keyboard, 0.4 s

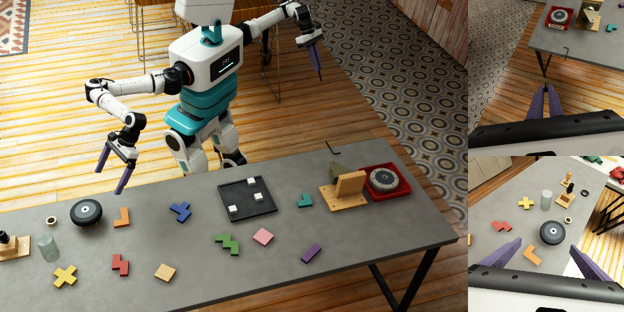R -468 1294 1185, -46 81 -37, -66 -4 75, 128. L 390 1240 1847, 33 87 -37, -75 0 -66, 12. Base. Camera 2342, 0 70 71, 100 0 0

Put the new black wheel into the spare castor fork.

R> a57 f44 s14 k4 e9 j2 L> x5
